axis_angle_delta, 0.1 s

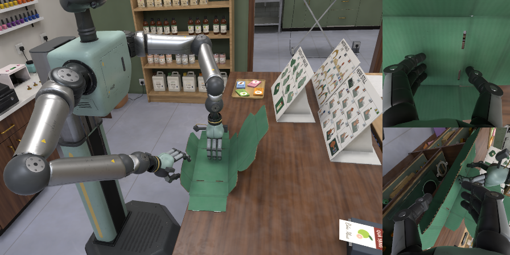R 392 -122 68, 39 70 -60, 28 53 80, 58, tips 0 -38 145, 23 38 146, 0 38 146, -23 38 146. L 503 71 20, 0 -1 -100, -4 100 -1, 80, tips 0 50 145, 23 -48 146, 0 -48 147, -23 -49 147. Base. Camera 707 -989 819, -24 82 -53, 97 23 -8

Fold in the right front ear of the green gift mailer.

right position: 0.3 -3.0 -0.9; rotation: 0.87 -0.49 0.00 4.1; gripper: 6.0; thumb: 0.0 -0.1 0.0; index: 0.0 0.0 0.0; middle: 0.0 0.0 0.0; ring: 0.0 0.0 0.0
left position: -0.3 0.2 -1.1; rotation: -0.36 0.71 -0.61 0.9; gripper: 7.7; thumb: 0.0 -0.2 0.0; index: 0.0 0.0 0.0; middle: 0.0 0.2 0.1; ring: 0.0 0.2 0.1
base: 0.0 0.0 0.0
